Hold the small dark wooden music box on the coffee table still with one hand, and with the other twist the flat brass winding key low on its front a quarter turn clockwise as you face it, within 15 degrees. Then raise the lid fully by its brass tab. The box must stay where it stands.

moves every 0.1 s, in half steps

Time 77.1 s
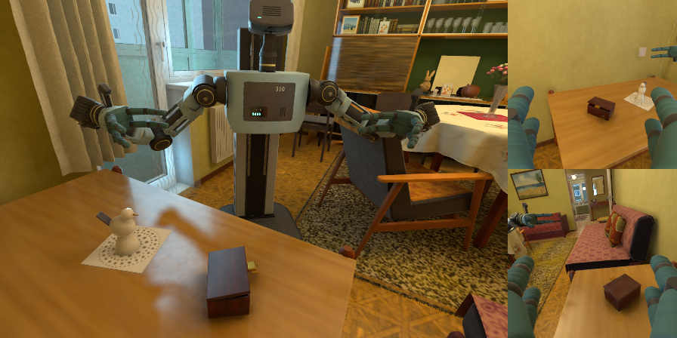C525 R433543401590507457456513411112t519434631i519566631m481566631r481434631e408576488 L590540400419507442442495581112t519566631i519434631m481434631r481566631e635564503

R501498502t500501500i500499500m500499500r500501500 L501500502t500499500i500501500m500501500r500499500
R509500491505496497500t500512500i500488500m500488500r500512500 L489502497507500501500t500488500i500512500m500512500r500488500
R523504475511490495500 L471508488518498500500
R543506453520480494500t500511500i500489500m500489500r500511500 L449516475532498501500t500489500i500511500m500511500r500489500
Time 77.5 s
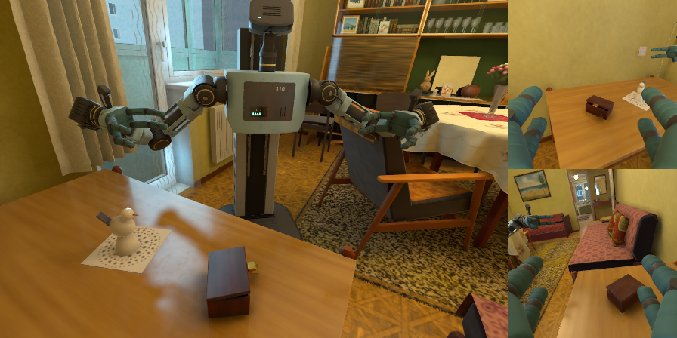C525 R435543399591507460459517410095t519445631i519556632m481556632r481444632e407575486 L587541399419510443442491581096t519555631i519444631m481444631r481556631e635563503

R561508435529472499500t500510499i500490499m500490499r500510499 L428526465544498502500t500489500i500511500m500511500r500489500
R577508418535470507500t500511500i500490500m500490500r500510500 L413532457555496501500t500489500i500511500m500511500r500489500
R590510407539470518500t500511500i500489500m500489500r500511500 L403538451562494502500t500489500i500511500m500511500r500489500
R592510403537478533500t500512500i500489500m500489500r500511500 L397538447565494500500t500489500i500511500m500511500r500489500
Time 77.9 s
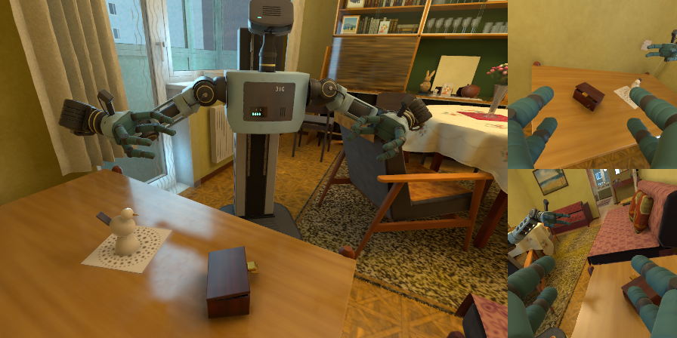C525 R449545386596516479475533409072t519457631i519545631m481545631r481455631e401565472 L573547392419526447441466573072t519543631i519455631m481455631r481545631e638557493

R588512404532486544500t500512500i500489500m500489500r500511500e496402374 L394540446566494502500t500489500i500511500m500511500r500489500
R582512406526496554500t500512500i500489500m500489500r500511500e530436370 L393538445568494501500t500489500i500511500m500511500r500489500
R582508406519506560500t500512500i500489500m500489500r500511500e555458371 L389540445568494501500t500488500i500511500m500511500r500489500
R586506409513516565500t500512500i500488500m500488500r500512500 L385540442570494500500t500488500i500512500m500512500r500488500
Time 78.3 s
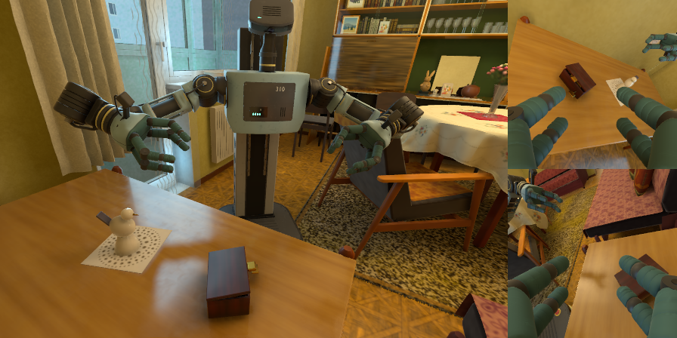C525 R462548371588545488468539414046t519471631i519533632m481533632r481467632e404553451 L556554383420543458440441554046t519530632i519467632m481467632r481533632e632556474

R587502415508524568500t500512500i500488500m500488500r500512500 L382542441572496499500t500487500i500512500m500512500r500488500
R583500421501532567500t500513500i500487500m500487500r500513500 L382542441572496499500t500492500i500513500m500513500r500487500
R579500426494538564500t500506500i500487500m500487500r500513500 L383542443570494500500t500494500i500508500m500508500r500492500
R574500433489542557500t500505500i500494500m500494500r500506500 L387540446565494500500t500496499i500506499m500506499r500494499
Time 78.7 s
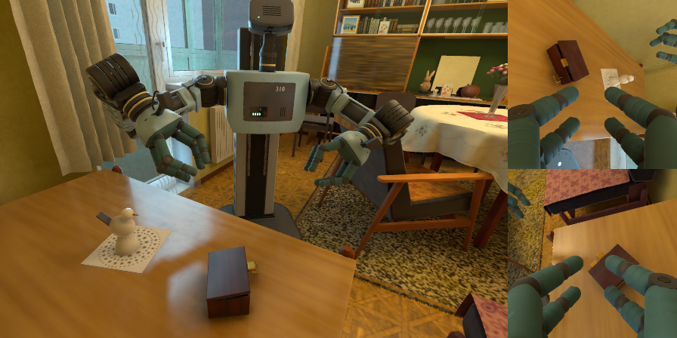C525 R473550359567571479446527420021t519484631i519521632m481521632r481479632e414547435 L539560374420554474440426530025t519520632i519479632m481479632r481521632e617554454

R567500441487542549500i500494500m500494500r500506500 L396538450561494500500t500496499i500505499m500505499r500495499
R556498451485538541500t500506498i500493497m500493497r500507497 L411532458554496500500t500492497i500512496m500512496r500488496
R546498463485532532500t500501500i500497500m500497500r500503500 L427526468545496500500t500498499i500504499m500504499r500496499
R534496474488526524500i500498500m500498500 L449518479531496500500t500502501i500500501m500500501r500500501
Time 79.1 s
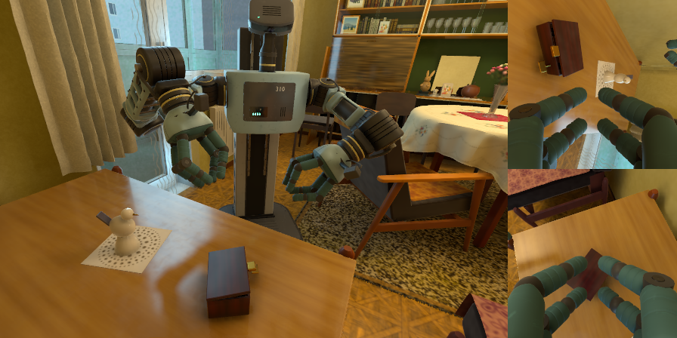C525 R482551350542583463427507432010t519488630i519514630m481514630r481486630e423542427 L525566367420560491440420504010t519513629i519487629m481487629r481513629e598549441

L468510490518498500500t500504502i500496502m500496502r500504502
hold
R504498500
hold
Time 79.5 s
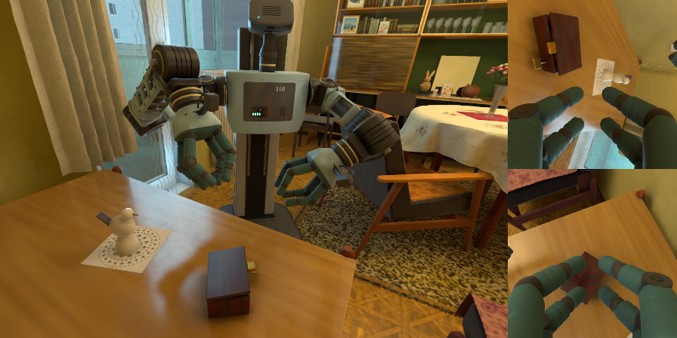C525 R484551348534584458422500438012t519486631i519514631m481514631r481485632e425541425 L520567366421560495440420498018t519517631i519483631m481483631r481517631e592547439

hold
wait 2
R502498504 L502498504
L503498505
hold
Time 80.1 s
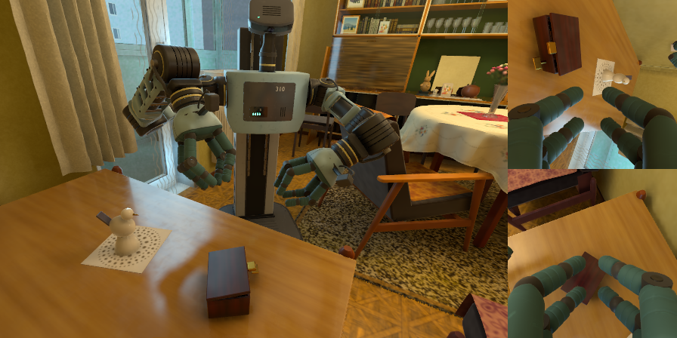C525 R484551348534584457422500438012t519486631i519514631m481514631r481485632e425541425 L520567366421561495439420497018t519517631i519483631m481483631r481517631e593547439

R502498504
L502498504
hold
hold
R502500504 L501500502
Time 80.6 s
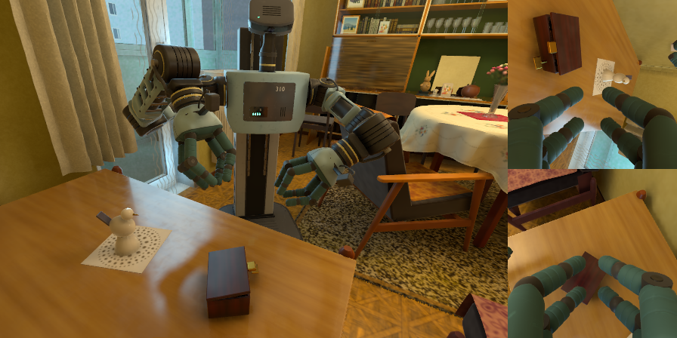C525 R484551348534584458422500438012t519486631i519514631m481514631r481485632e425541425 L521567366421561495440420497018t519517631i519483631m481483631r481517631e593547439

R501508502e502510499 L501508502e499508498
R501522502e502522499 L501522502e499522498
R501538502e502538499 L502538504e499538498
R501552502e502552499 L502552504e497550499
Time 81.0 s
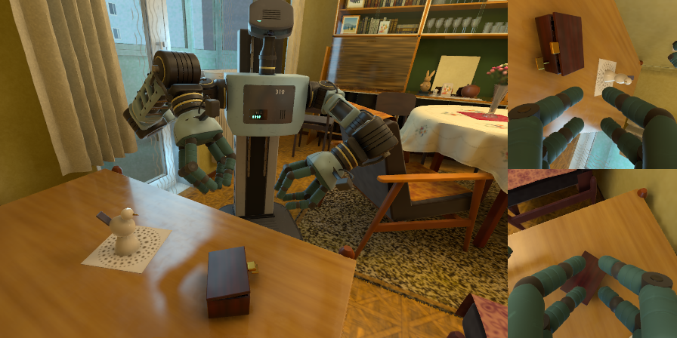C525 R484554348534584458422500438012t519486631i519514631m481514631r481485632e425544425 L521570366421561495439420498018t519517631i519483631m481483631r481517631e593550439

R501564502e501560502 L500566504e496560500
R501564502e501560502 L499564503e496560500
R502560504e502558499 L499560503e496558500
R502556504e502556499 L501556502e497554499
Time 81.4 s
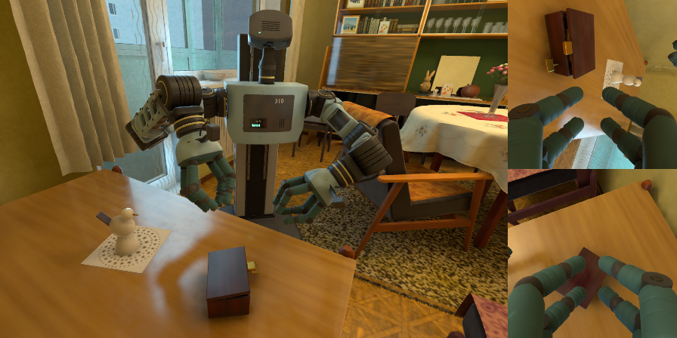C525 R484563348534584458422500438012t519486631i519514631m481514631r481485632e425553426 L521579366421560495440420498018t519517631i519483631m481483631r481517631e593560439

R502554504e502556499 L501554502e497554499
R501554502e504558498 L501554502e497556499
R501556502e504560498 L501556502e497558499
R501558502e504562498 L502558504e497560499
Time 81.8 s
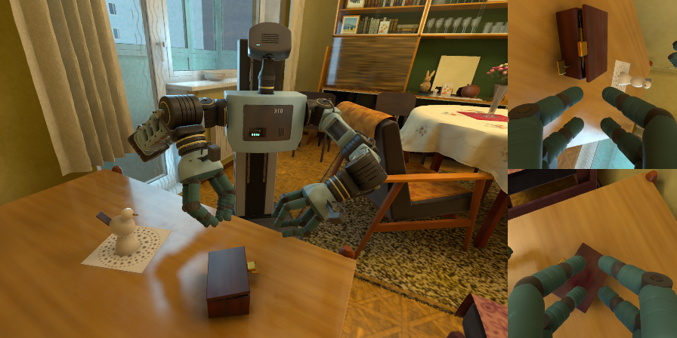C525 R484572348534584458422500438012t519486631i519514631m481514631r481485632e425563426 L521589366421561495440420498018t519517631i519483631m481483631r481517631e593569439

R501556502e504558498 L502556504e497558499
R501554502e502556499 L501556502e497556499
R501554502e504556498 L501554502e497556499
R501556502e502558499 L501556502e497558499
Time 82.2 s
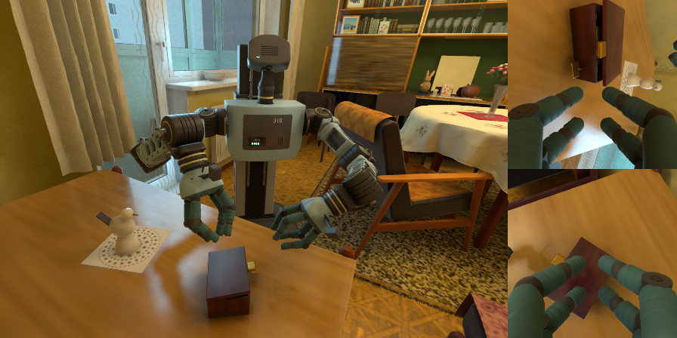C525 R484583348534584457422500438012t519486631i519514631m481514631r481485632e425572426 L521599366421561495440420498018t519517631i519483631m481483631r481517631e593578439

R501552502e504558498 L501550502e497556499
R501542502e504550495 L501542502e496550497
R501526502e504536498 L501526502
hold
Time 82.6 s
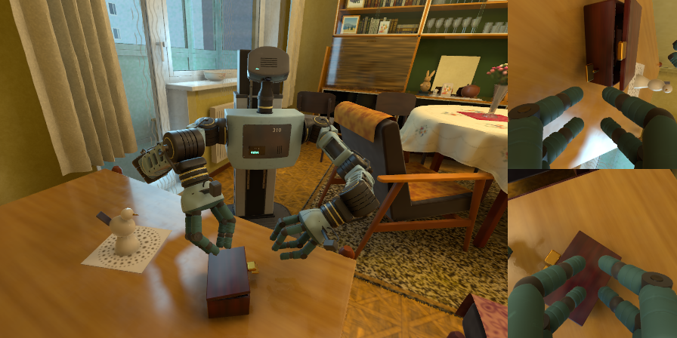C525 R484590348534584457422500438012t519486631i519514631m481514631r481485632e425580425 L521606366421561495440420497018t519517631i519483631m481483631r481517631e593586439

hold
hold
hold
R504512498 L495508503
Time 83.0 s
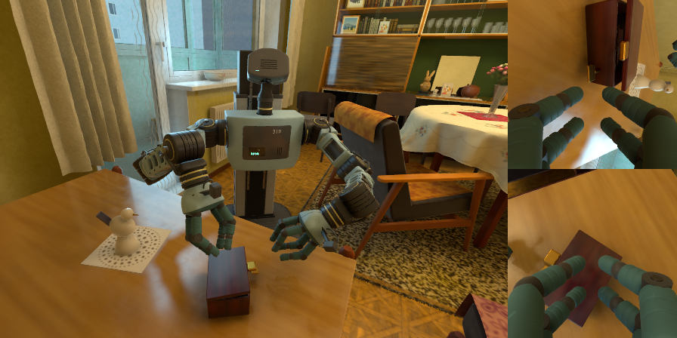C525 R484591348534584457422500438012t519486631i519514631m481514631r481485632e425581425 L521607366421561495440420498018t519517631i519483631m481483631r481517631e593587439

R505522497 L489516501
R506530495 L483524502
R508532494 L482526500
R507530492 L479528499
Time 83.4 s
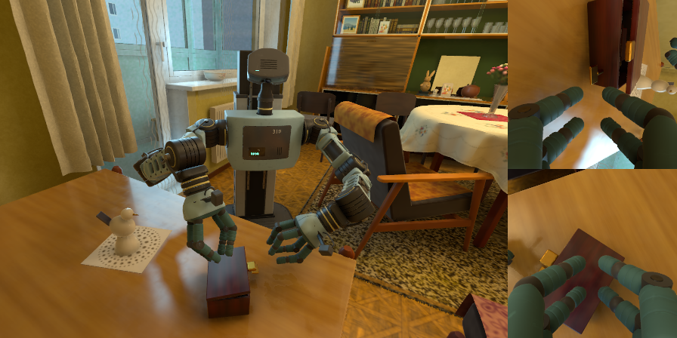C525 R485595347534584458422500438012t519486631i519514631m481514631r481485632e426583425 L518610366421561495440420498018t519517631i519483631m481483631r481517631e591588439

R506528495 L477530498
R506526495 L472530498
R504524495 L472528498
R505522497 L470522499
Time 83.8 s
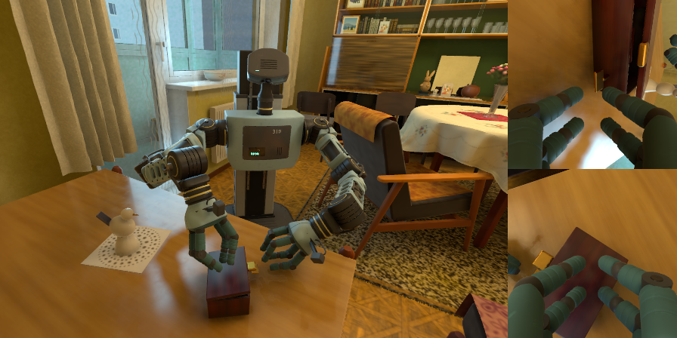C525 R486600346534584458422500438012t519486631i519514631m481514631r481485632e426585426 L514615365421561495440420498018t519517631i519483631m481483631r481517631e588590438

R505520497 L472518498
R506518499 L473512500
R504518500 L475510499
R504516503 L478506500
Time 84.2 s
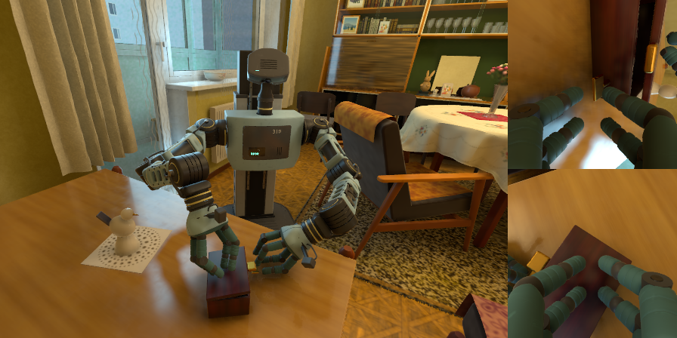C525 R486603345534584458422500438012t519486631i519514631m481514631r481485632e426586426 L510618365421560495440420497018t519517631i519483631m481483631r481517631e584590438

R504512503 L480504501
R503510501 L485504501
R503508501 L488502499
Rr500501500 L491502500
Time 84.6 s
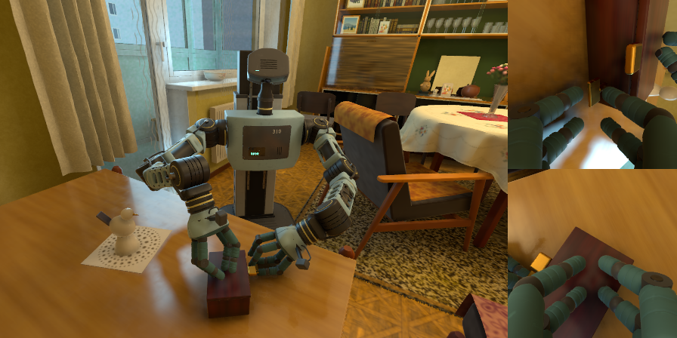C525 R487604345534584457422500438012t519486631i519514631m481514631r481486631e426587426 L507619365421561495440420498018t519517631i519483631m481483631r481517631e581590438

hold
hold
L501500502
Rr500500499
hold
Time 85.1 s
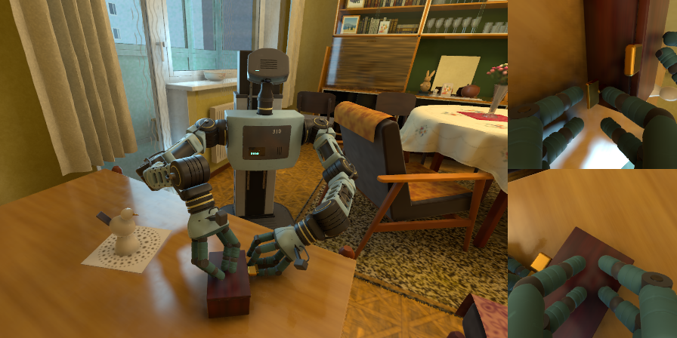C525 R487604345534584457422500438012t519486631i519514631m481514631r481486631e426587426 L506619364421561495440420498018t519517631i519483631m481483631r481517631e581590437

R501508502 L503500501501500502500t500494500i500505500m500505500r500495500
R501508502r500501500
R501510502m500501500 Lt500494500i500506500m500506500r500494500
Lt500499500i500506500m500506500r500494500
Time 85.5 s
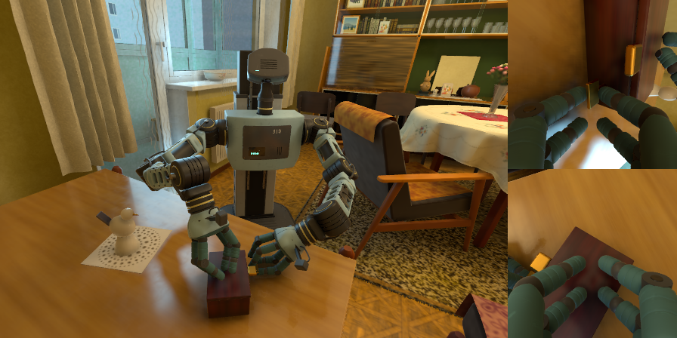C525 R487604345534584457422500438012t519486631i519514631m481514631r481486630e426587426 L506619364420560495440420497009t519513632i519488631m481488631r481512631e581590437

Lt500500499i500506500m500506500r500494500
Li500501500m500506500r500494500
Rr500500501 L501500502497504499500t500497499i500502499m500503499r500497499
Rm500500501 L501500502492508497500t500485494i500519490m500517490r500483490
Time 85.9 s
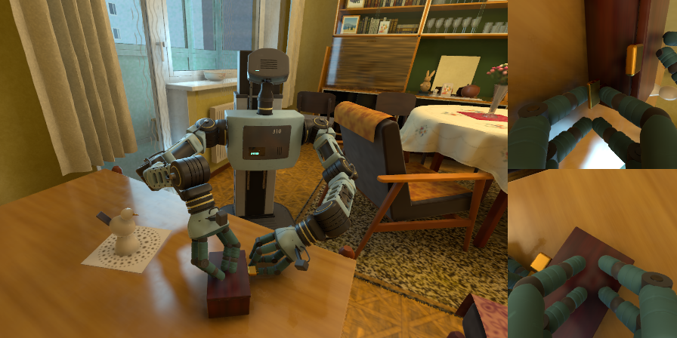C525 R487605345534584457422500438012t519486631i519514631m481514630r481487630e426587426 L506619364420560495440420498008t519514631i519490632m481493631r481507632e581590437

L503500501487514496500t500474486i500536475m500532476r500468476
L504502500481518494500t500468479i500544461m500540463r500460463
Rr500499501 L504504498477524489500t500472481
L506504499471530483500t500473483i500544460m500539465r500461465
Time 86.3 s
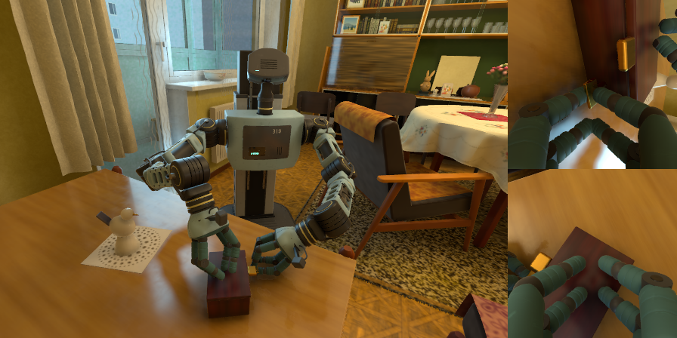C525 R487604345534584457422500438012t519486631i519514631m481514631r481487631e426587426 L507619365421562497438422514001t519508628i519491631m481495629r481505629e579589437

L505504497468536476500i500544461
L505504497466540468500t499475484
L505502497464542460500
L504502498462542452500
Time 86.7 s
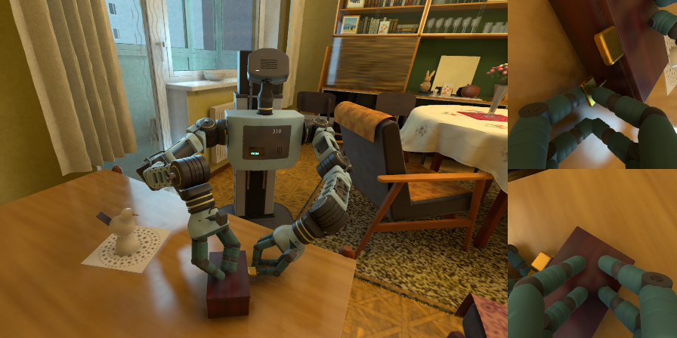C525 R487604345534584457422500438012t519486631i519514631m481514631r481487631e426587426 L508620364431573500434437541001t520506627i519489632m481495629r481505629e574583436

Rr500498501 L503502496460542448500t498477487i500546459
L503500496460540448500i500546457
L503500496459542451500t499477486i500547458
R503510501r500497501 L503500496459544456500
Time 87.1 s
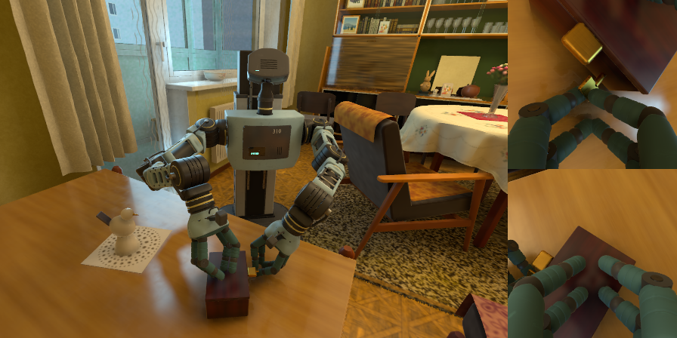C525 R487604345534584457422500438012t519486631i519514631m481514631r481487631e426587426 L509620363449586496433463564000t519504626i519488633m481495629r481505629e569577435

L502500495458548458500
L502498495458550461500
Rr500496502 L502498495457548464500e512484496
L502498495453546466500t499481489
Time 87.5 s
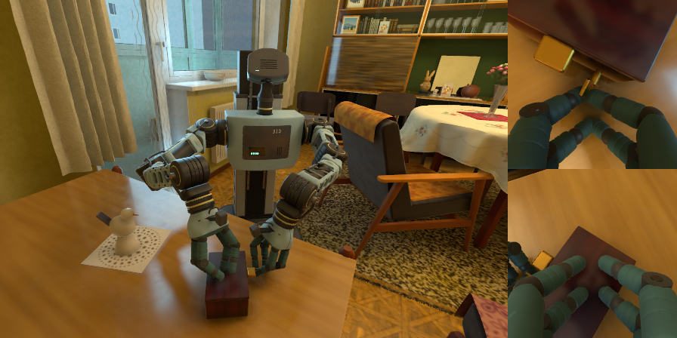C525 R487604345534584457422499438012t519486631i519514631m481514631r481488631e426587426 L510620362467593485452497587000t519502624i519489633m481495629r481505629e568575435

Rr500495502 L501496497451540466500
L499496498452534468500
Rm500499501 L500496500454528472500
Rr500494502 L498496501458522474500
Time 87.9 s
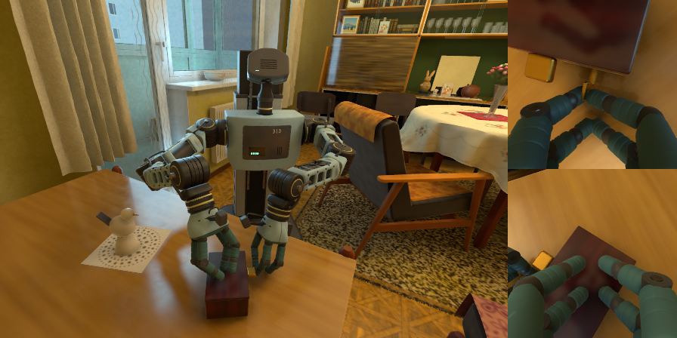C525 R487604345534584457422500438012t519486631i519514631m481514631r481488631e426587426 L510620361477592469469524592000t519501625i519490633m481495629r481505629e575574434

R503510501 L498496501465516480500
Rr500494502 L498496501471512483500
Rr500494502 L498496501478508489500
hold
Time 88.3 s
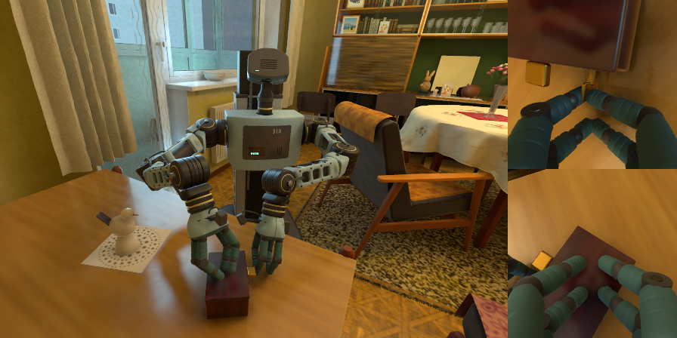C525 R486604345533584457422499438012t519486631i519514631m481514631r481487631e426587426 L511620361484587454480543588000t519501625i519490633m481495629r481505629e579574434

Rr500493501
hold
hold
Lt500486492i500538472m500532476r500468476
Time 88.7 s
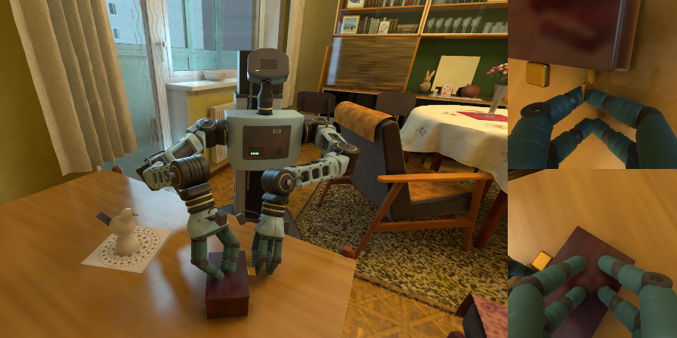C525 R486604345533584457422499438012t519486631i519514631m481514631r481484631e426587426 L511620361484587452481545587000t519501625i519490633m481495629r481505629e579574434

Rm500501500 Lt500495498i500515493m500512494r500488494
Lt500501500i500499500m500499500r500501500
Rr500497502 Lt500503500i500497500m500497500r500503500
Lt500503500i500497499m500497499r500503499
Rr500497502 Lm500498499r500502499
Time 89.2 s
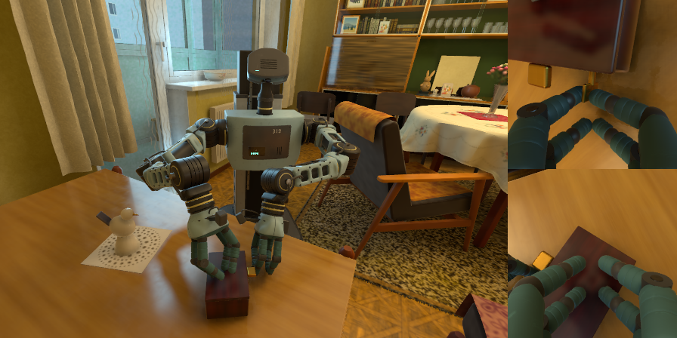C525 R487604345534584457422500438012t519486631i519514631m481515631r481485631e426587426 L510619361484586452481545587002t519505625i519486633m481492629r481508629e579573434

Rr500497502
Rm500499500 Lt500499500
Lt500498500
Rr500497502
L503500501
L507496501
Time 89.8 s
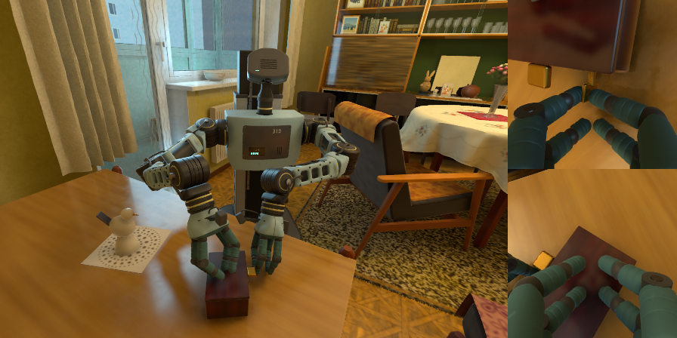C525 R487604345534584457422500438012t519486631i519514631m481515631r481485631e426587426 L510619361484586452481545587002t518504625i519486632m481491629r481509629e579573434

R501508502 L514492502t500498499
R497492508m500498500r500497501 L523486502
R492474520 L532482501501500502500
R483462545m500499500 L534482496506498512500
